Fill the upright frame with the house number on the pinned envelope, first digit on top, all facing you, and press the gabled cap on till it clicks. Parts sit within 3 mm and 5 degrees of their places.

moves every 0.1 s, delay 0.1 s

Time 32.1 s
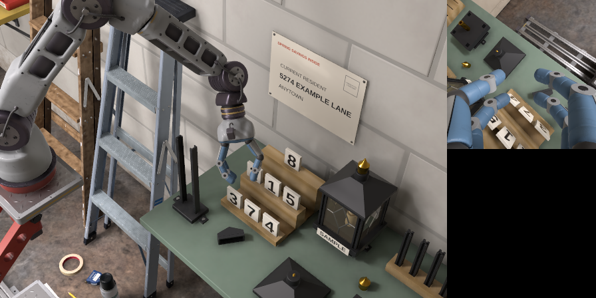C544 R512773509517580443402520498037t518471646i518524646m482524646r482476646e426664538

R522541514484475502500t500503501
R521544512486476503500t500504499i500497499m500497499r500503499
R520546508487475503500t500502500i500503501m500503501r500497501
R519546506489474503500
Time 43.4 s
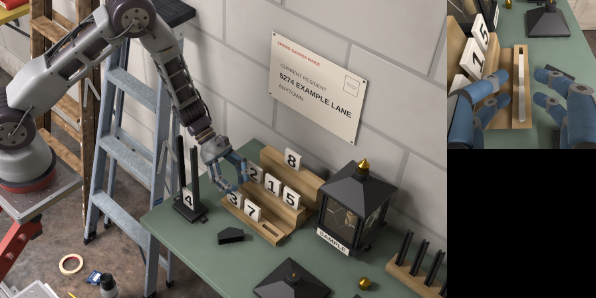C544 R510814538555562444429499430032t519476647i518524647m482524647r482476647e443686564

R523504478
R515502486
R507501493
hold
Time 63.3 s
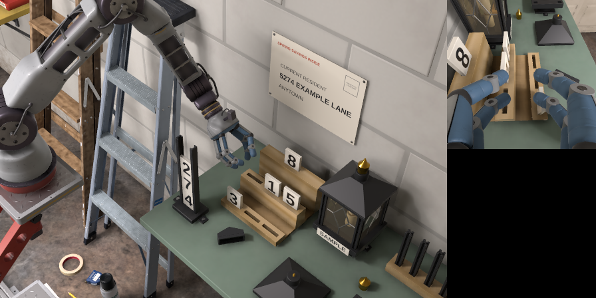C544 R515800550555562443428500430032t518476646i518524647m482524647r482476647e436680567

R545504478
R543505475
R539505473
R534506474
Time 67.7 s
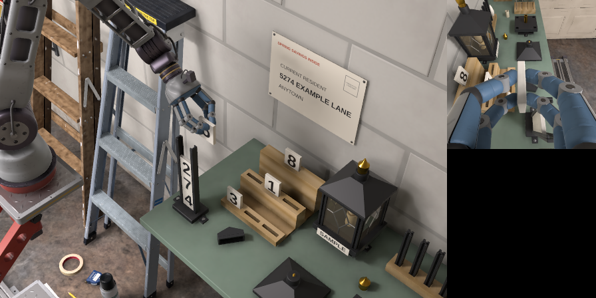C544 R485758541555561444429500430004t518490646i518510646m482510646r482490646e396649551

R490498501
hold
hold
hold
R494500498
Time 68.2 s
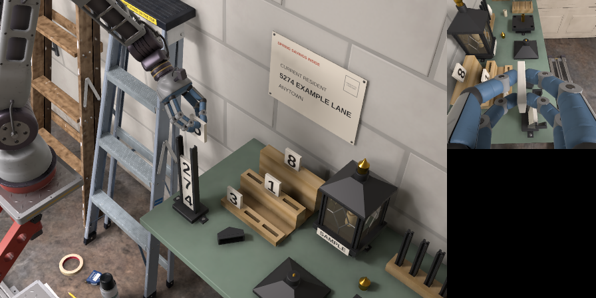C544 R481758542555562444428500430004t518490646i518510646m482510646r482490646e391647550

R487500497
R483501496500499500500
R483503496
R487503496
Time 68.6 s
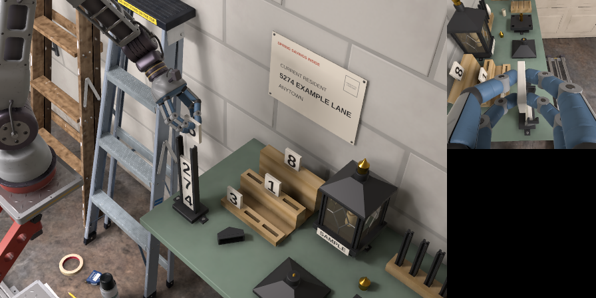C544 R478758541555562444429500430004t518490646i518510646m482510646r482490646e388646549

R493502498
R497503499
R499505500
R500507500
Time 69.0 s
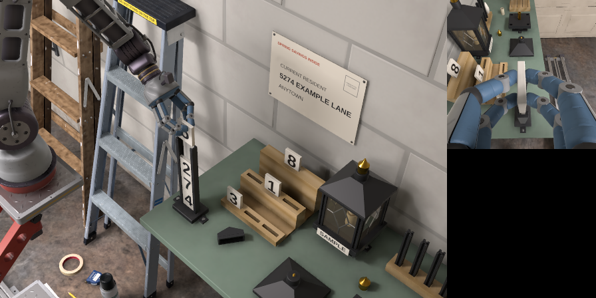C544 R473759539555562444429500430004t518490646i518510646m482510646r482490646e387646548

R500507501
R500504500
hold
R500500500
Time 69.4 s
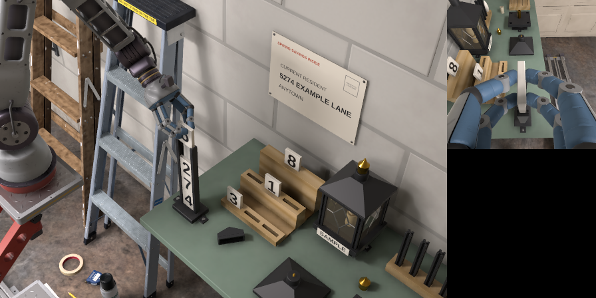C544 R473762540555562444429500430004t518490646i518510646m482510646r482490646e389647549

hold
R500501500
R500507500
R500514500
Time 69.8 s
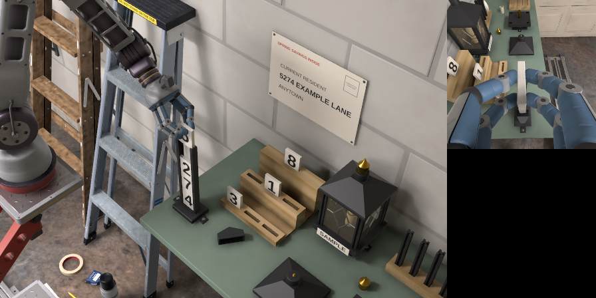C544 R473762540555562444429500430004t518490646i518510646m482510646r482490646e389647550

R500522500
R500526500
R500525500
R500519500
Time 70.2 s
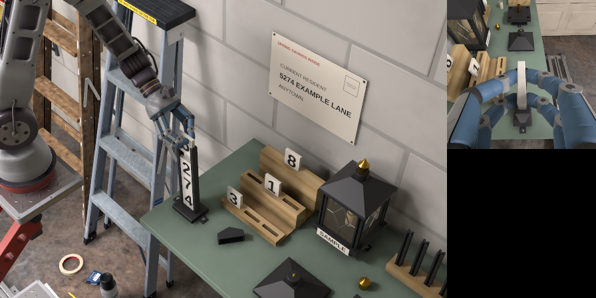C544 R473772539555562444429500430004t518490646i518510646m482510646r482490646e396650553

R500514500
R500511500
hold
R500502500
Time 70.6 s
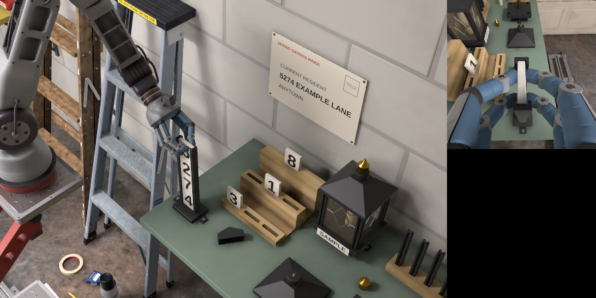C544 R473777539555562444429500430004t518490646i518510646m482510646r482490646e403653557

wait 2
R500500500t500512495i500482492m500482492r500518492
R500500501t500504499i500494498m500494498r500506498
Rt500499500i500501500m500501500r500499500
hold
R500500500t500499499
R500498500i500500499m500500499r500499500
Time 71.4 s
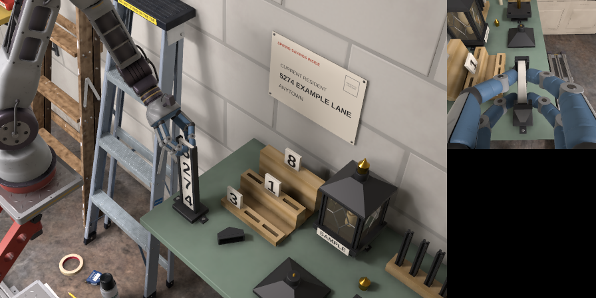C544 R473777540555562444429500430008t518489646i518513647m482513646r482489646e403653557

R500491500t500497500i500502500m500502500r500497500
R500481500t500493501i500507500m500507500r500492500
R502469498t500490501i500511500m500511500r500490500
R507463494t500488500i500512500m500512500r500488500
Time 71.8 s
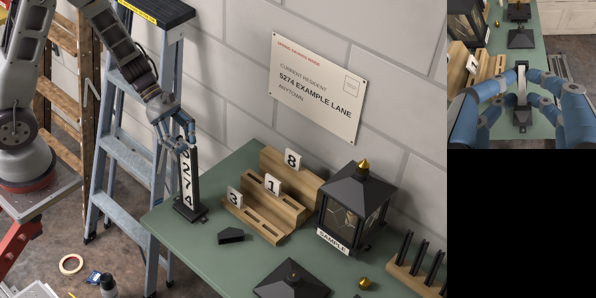C544 R473773540555562444429500430014t518485646i518515646m482515646r482485646e399651555

R517471486t500488500i500512500m500512500r500488500
R527484478t500488500i500511500m500511500r500488500
R535496471500503500500t500489500i500511500m500511500r500488500
R537503468501507500500t500489500i500511500m500512500r500488500
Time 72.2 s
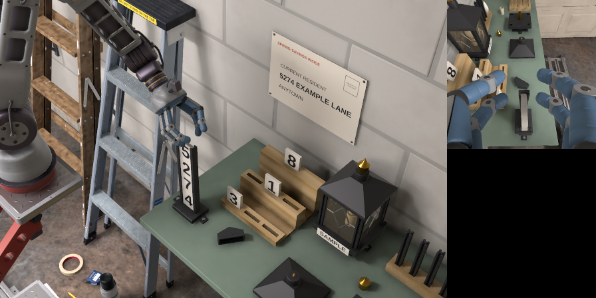C544 R479762534555562444429500430044t518470646i518530646m482529646r482471646e392647548

R539513469504518501500t500489500i500512500m500512500r500488500
R537520471507529502500t500489500i500512500m500512500r500488500
R532531476510533505500t500489500i500512500m500512500r500489500
R525538480511530506500t500489500i500511500m500511500r500489500
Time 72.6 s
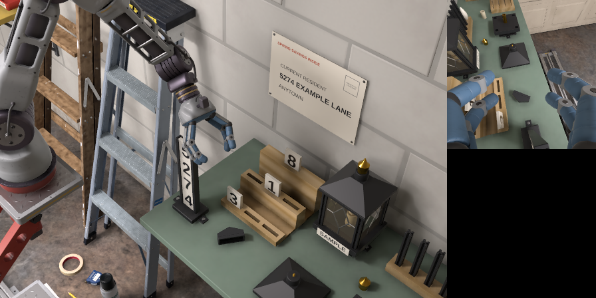C544 R495766521539566436414502450072t518456646i518544647m482544646r482456646e410654547

R517545487508521504500t500492500i500509500m500509500r500491500
R510549492504511502500m500505500
R505551495502504501500
R503552495
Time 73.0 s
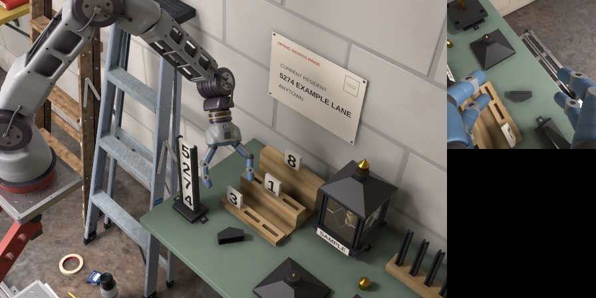C544 R502785514513576436402500480094t518445646i518555647m482555647r482445647e431669545

R502551495500500500500
R502550494
R502548492
R501543491
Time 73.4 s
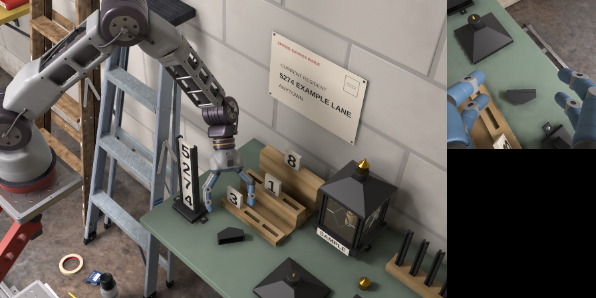C544 R504807512511576436402499481096t518444646i518556647m482555647r482444647e443682545

R501532492
R500520494
R500509497
R500503500
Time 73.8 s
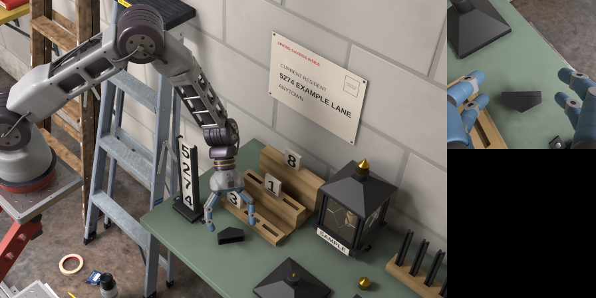C544 R504821509512576436402499481096t518444646i518556647m482555647r482444647e450692544

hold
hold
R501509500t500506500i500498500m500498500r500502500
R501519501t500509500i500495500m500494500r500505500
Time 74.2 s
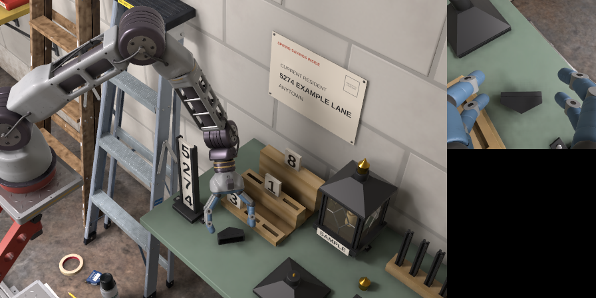C544 R504822509512576436402500481095t518444646i518556647m482555647r482444647e451692544

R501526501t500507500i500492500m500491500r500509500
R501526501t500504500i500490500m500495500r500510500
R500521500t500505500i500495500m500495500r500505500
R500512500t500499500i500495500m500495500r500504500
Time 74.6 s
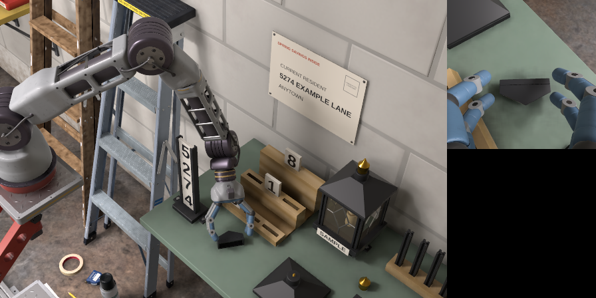C544 R505832509512576436402499481080t518453647i518548647m482548646r482452646e455700544

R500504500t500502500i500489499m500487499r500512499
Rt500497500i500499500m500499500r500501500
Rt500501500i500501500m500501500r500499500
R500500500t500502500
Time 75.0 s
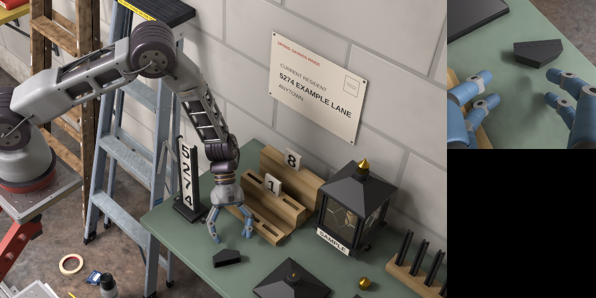C544 R504835509512576436402499481072t518453647i518541646m482541646r482459646e456702545

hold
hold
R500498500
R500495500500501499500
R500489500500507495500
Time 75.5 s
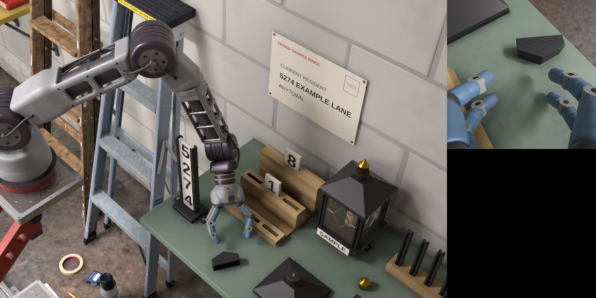C544 R504834509512576436402500481071t518456647i518543646m482543646r482457646e456702545

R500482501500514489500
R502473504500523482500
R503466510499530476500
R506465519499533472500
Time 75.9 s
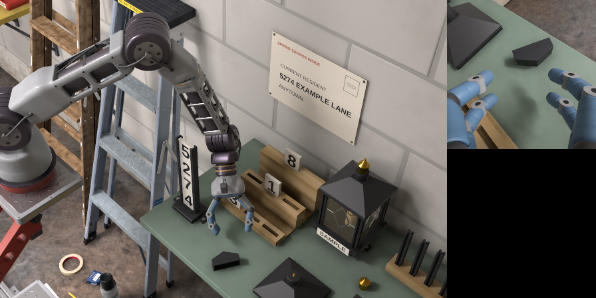C544 R505827510511575434401515501071t518456647i518543646m482543646r482457646e454697546

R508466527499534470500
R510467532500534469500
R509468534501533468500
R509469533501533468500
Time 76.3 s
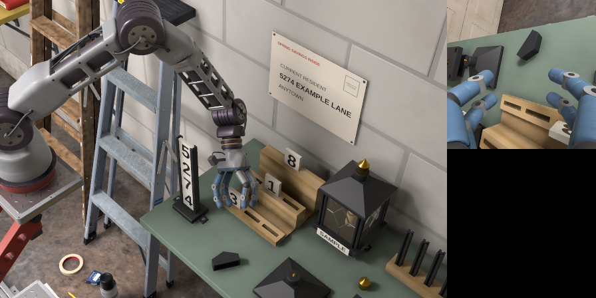C544 R508812520508570429428553545071t518456647i518543646m482543646r482457646e449691553

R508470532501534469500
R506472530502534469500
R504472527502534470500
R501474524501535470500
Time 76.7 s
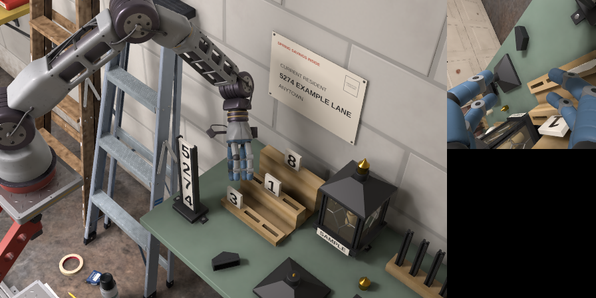C544 R511798535505569428496572569071t518456647i518543646m482543646r482457646e445688560

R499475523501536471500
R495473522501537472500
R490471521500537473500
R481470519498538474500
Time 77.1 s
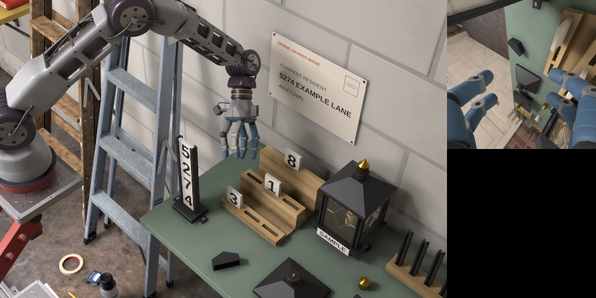C544 R510788544497570429553562558071t518456647i518543646m482543646r482457646e442685564

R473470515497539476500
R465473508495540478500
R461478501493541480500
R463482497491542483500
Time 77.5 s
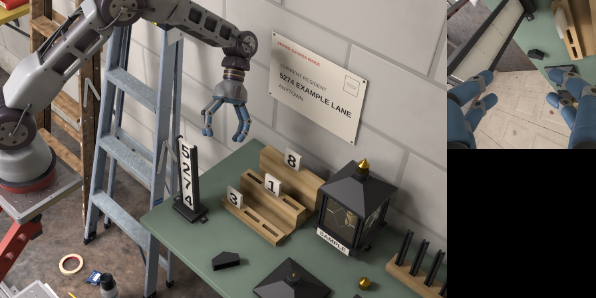C544 R496774550480571432594533506071t518456647i518543646m482543646r482457646e436679564

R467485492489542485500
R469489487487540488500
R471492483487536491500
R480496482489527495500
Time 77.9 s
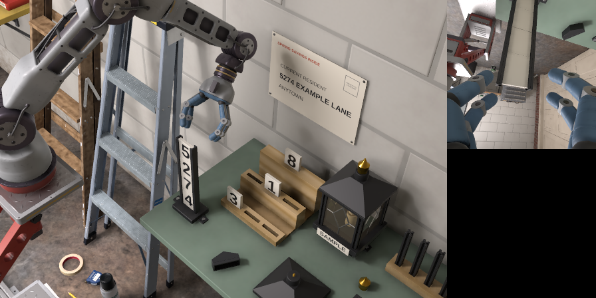C544 R481768547456567440585509447071t518456647i518543646m482543646r482457646e434675560

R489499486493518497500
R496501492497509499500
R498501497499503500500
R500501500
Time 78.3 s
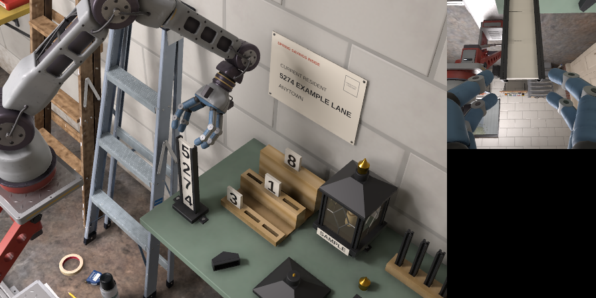C544 R476768542445564446570500429071t518456647i518543646m482543646r482457646e435675555

hold
R501499500500499500500t500499500i500502500m500502500r500498500
R502493502504492501500t500495500i500506500m500505500r500494500
R503486502508484503500t500492500i500509500m500509500r500491500
R505485498513474506500t500490500i500510500m500511500r500489500
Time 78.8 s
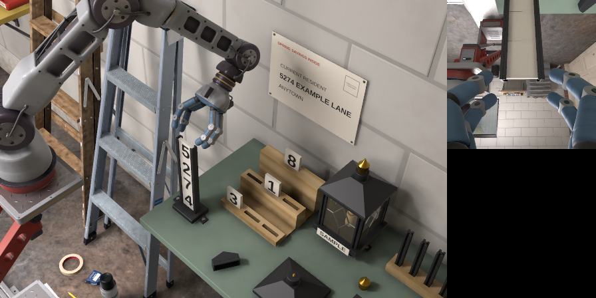C544 R477767542447565445574502432075t518454647i518545646m482545646r482455646e434674555

R510490490517466509500i500508500
R513501480517462513500
R515512470516460517500i500502500
R516518467514460520500
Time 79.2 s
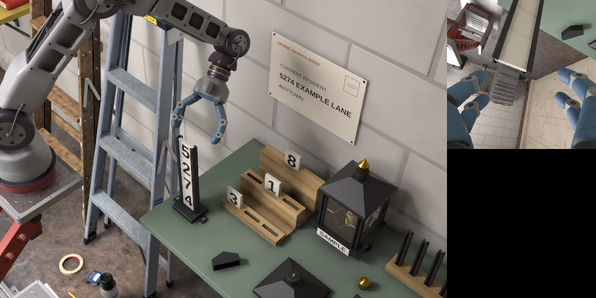C544 R480762539463571441592520467094t518445647i518555647m482555646r482445646e427667554

R515517468512460521500
R514518471510459522500
R513518472509459522500
R512519473508459523500
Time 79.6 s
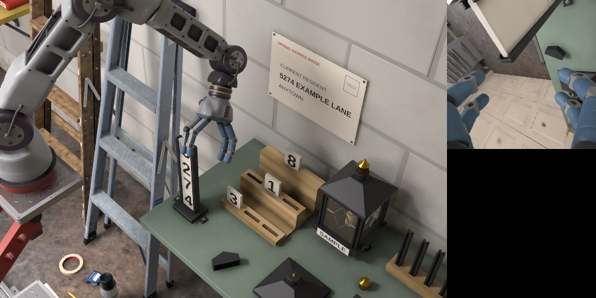C544 R487770526478574437583548528095t518445647i518556647m482556646r482444646e428667549

R512520473507460524500
R514525470506460524500
R515530467506460524500
R514532468505460524500
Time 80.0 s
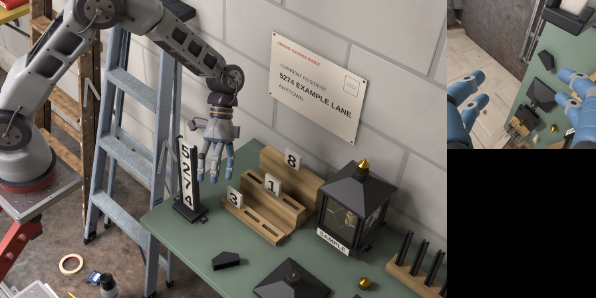C544 R493778514490576436533563570095t518445647i518556647m482556646r482444646e431668544

R513531472504460524500
R511532476504459524500
R508532478503459524500
R506531481503459523500
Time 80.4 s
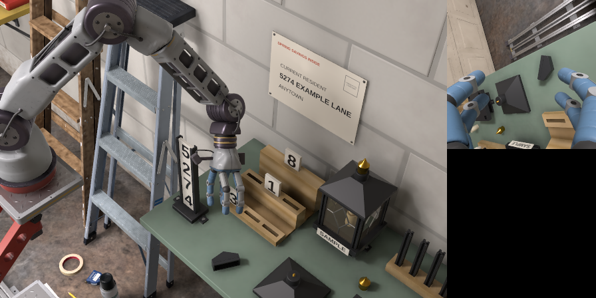C544 R500794500501579439457556571095t518445647i518556647m482556646r482444646e437674537

R505530483503459523500
R504530483502459522500
R502532484502459522500
R499533485502460521500
